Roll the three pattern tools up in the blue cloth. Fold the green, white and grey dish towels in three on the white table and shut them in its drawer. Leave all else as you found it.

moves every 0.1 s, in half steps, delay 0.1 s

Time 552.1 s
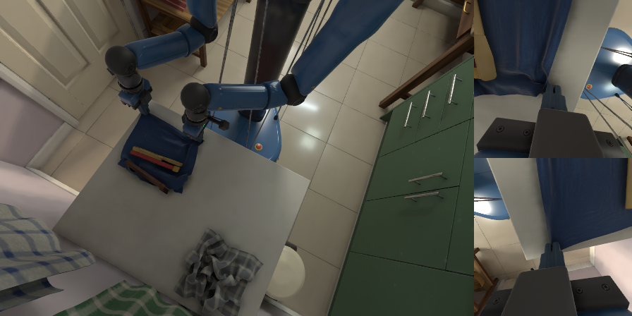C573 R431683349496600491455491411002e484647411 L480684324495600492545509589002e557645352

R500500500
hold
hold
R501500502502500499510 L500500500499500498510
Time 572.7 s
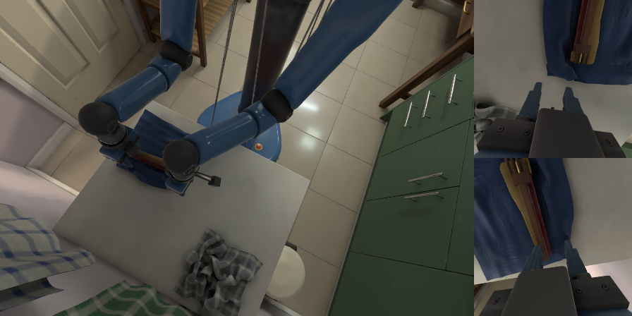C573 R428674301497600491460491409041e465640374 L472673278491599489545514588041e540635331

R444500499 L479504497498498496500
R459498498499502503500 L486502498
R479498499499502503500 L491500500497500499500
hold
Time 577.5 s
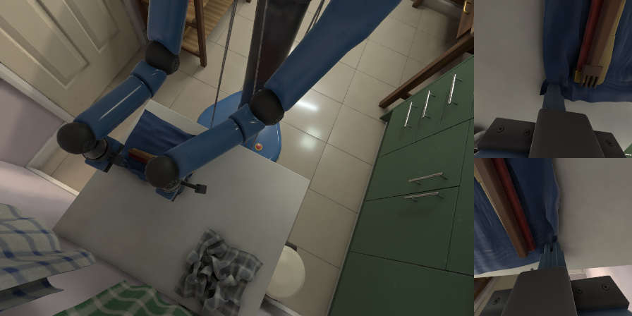C573 R417685300502600503458504409003e456634367 L467684278500600500545500589000e531628325

L499492498502502499500
L499492498
R500498500 L500494500500500500500
L500496500
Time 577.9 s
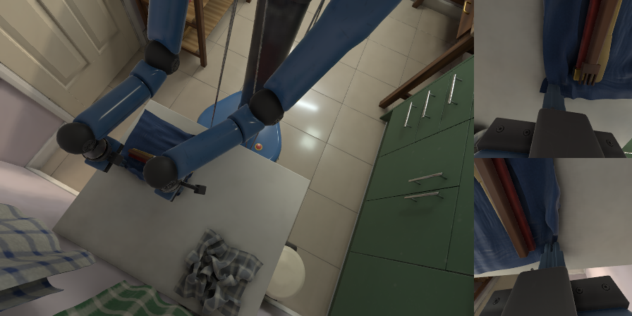C573 R417685300502600503458504409002e456634366 L466682278500600501546499589000e531628325

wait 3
L500498500500500500509
L500498500500500500525
L497498499
L496500500500498500534
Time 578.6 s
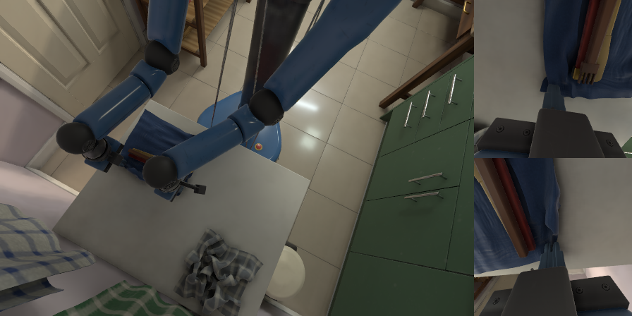C573 R417684300502600503458504409002e456634366 L466682278500600500546499589000e531628325

hold
L500500500498500501500
L500498500
hold
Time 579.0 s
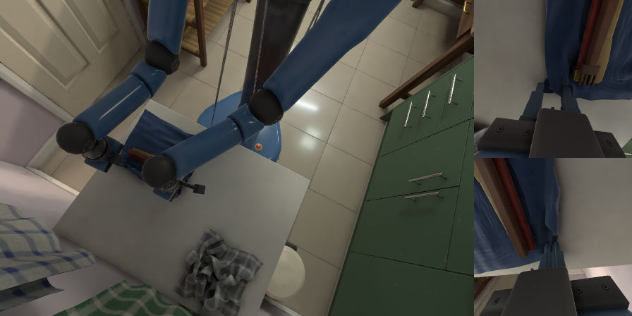C573 R417684300502600503458504409002e456634366 L466682278500600500545500589034e530628325

hold
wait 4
L502506504504500498500
L502510508507500496500
L502512508509500495500
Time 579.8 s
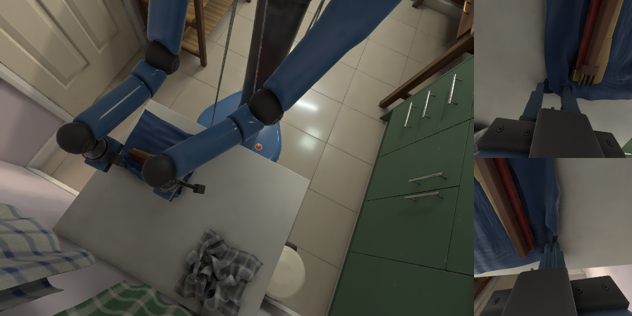C573 R417684300502600503458504409002e456634366 L466682278500600501545499589034e530627325

L502512508509500495500
hold
hold
hold
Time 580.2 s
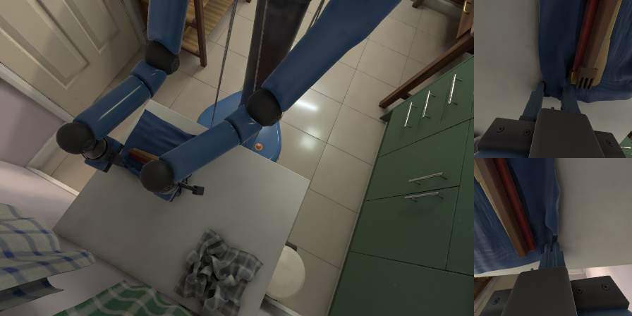C573 R417684300502600503458504409002e456634366 L466684280503600506545493589034e529626323

L501502502
hold
L500504500
hold
L501504502
hold
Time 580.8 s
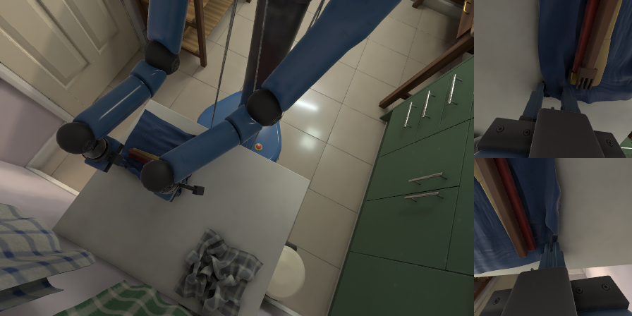C573 R417684300502600503458504409002e456634366 L466685280503600506545493589034e529626323

L501506502502500499494
hold
hold
hold
L501506502
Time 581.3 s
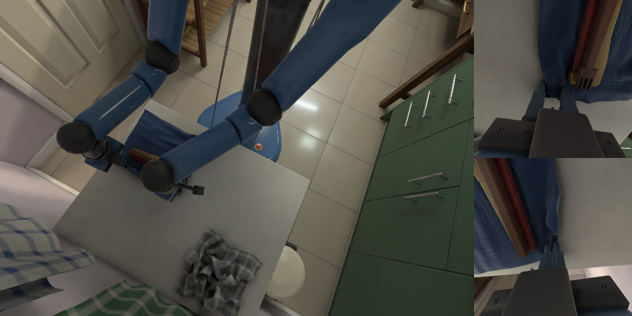C573 R417684300502600503458504409002e456634366 L466685280503600506545493589028e529626323

hold
L501506502502500499496
hold
hold
hold
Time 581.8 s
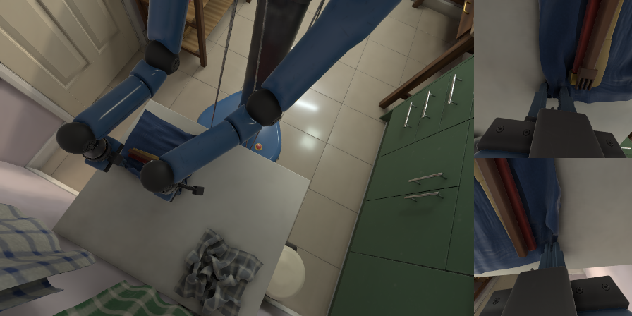C573 R417684300502600503458504409002e456634366 L466685280503600506545493589024e529626323

L502506504500500500495
hold
hold
L501508502
L501506502502502499495
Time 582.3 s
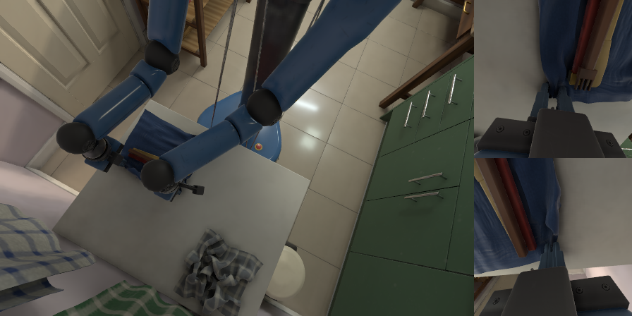C573 R417684300502600503458504409002e456634366 L466685280503600506545494589019e529626323

hold
L502506504502500499500
hold
L504508503502500499495
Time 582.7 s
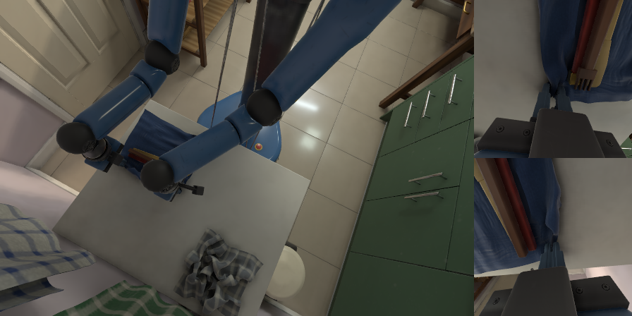C573 R417684300502600503458504409002e456634366 L466685280503600506545494589015e529626323

hold
L503506501
hold
L501508502502500499497
hold
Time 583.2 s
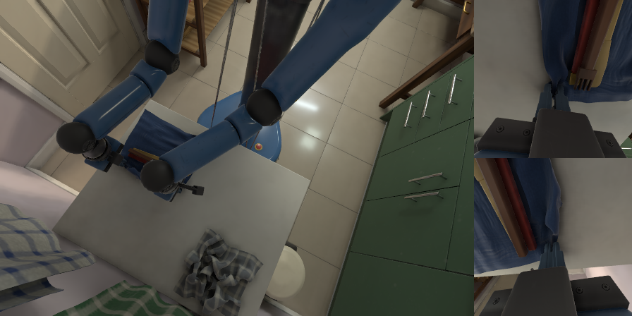C573 R417684300502600503458504409002e456634366 L466685280503600506545493589010e529626323

L504506503502500499503
hold
L501506502500500500495
L501508502
hold
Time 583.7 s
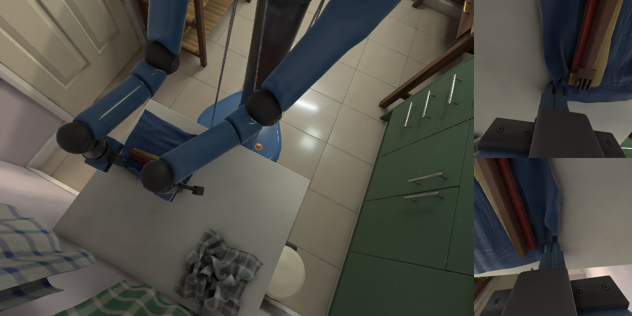C573 R417684300502600503458504409002e456634366 L466685280503600506545493589006e529626323

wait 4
L503506501
hold
L503508501
hold
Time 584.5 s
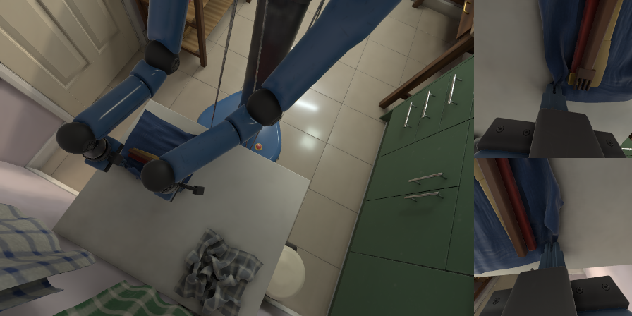C573 R417684300502600503458504409002e456634366 L466685280503600506545493589003e529626323

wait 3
R497498499498500501500 L502502499497500499500
R495498498496500504500 L498498496494500501500
R489496496494502505500 L493494490491500505500
R484496495493502504500 L487492487489500505500
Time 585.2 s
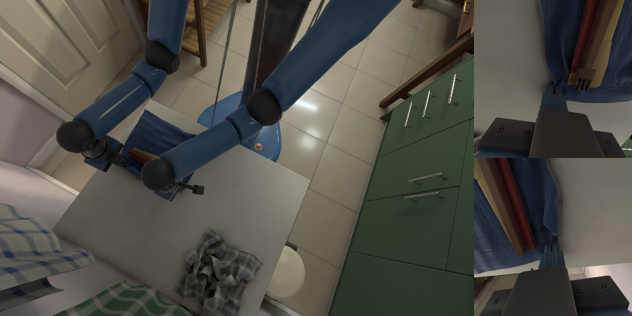C573 R416684300501600502458502409002e456635367 L466685279502600504545495589003e529626324

R479496495493502504500 L482494487491500505500
R477498494495502503500 L479498486493500504500
R476498492495502503500 L481500485493500504500
R478498491493502504500 L481498485493500504500
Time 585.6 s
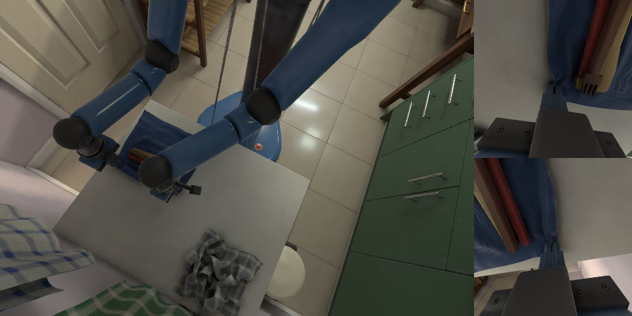C573 R412683299498600497457496410002e455635368 L462684276499600497545503589003e528626324

R479498493493502504500 L479498486495500503500
R479498493495502503500 L480498488495500503500
R481500494495502503500 L486500489495500503500
R489500496 L489500492
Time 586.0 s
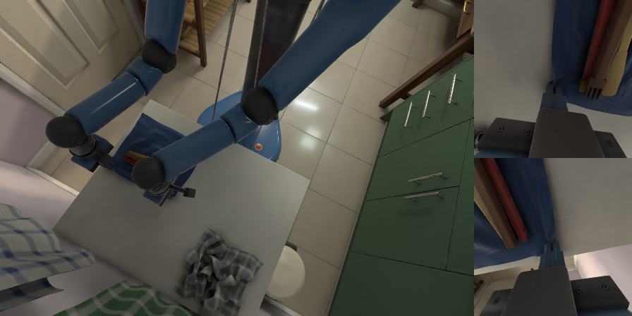C573 R407683297496600492455491411002e453634367 L458683273497600493545508589003e525623323

R495500498 L494498496498500501500
hold
L502500499
hold
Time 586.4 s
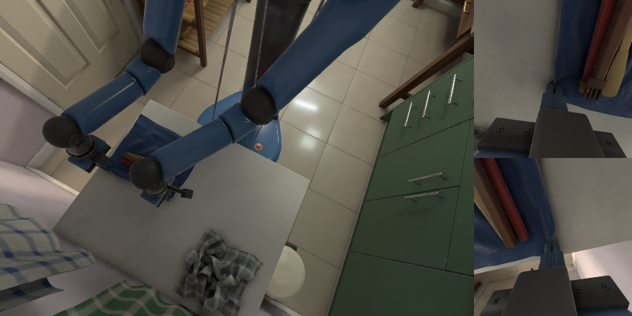C573 R405683296495599491455490411002e453634367 L456683272496600491545510589003e524622322

L500500500
hold
hold
R496498500 L496500500
R491498500498500501500 L491498500498500501500
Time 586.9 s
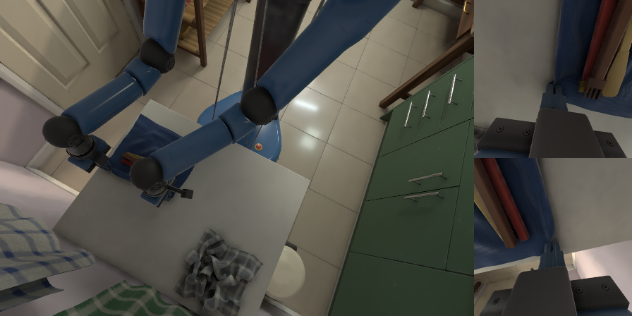C573 R405683296495599491455490411002e453634367 L456684272496600491545510589003e524622322

R485498501 L484498499
R479500502498500501500 L479500499496500502500
R474500502 L475500499
R474498502498500501500 L473498500496500502500
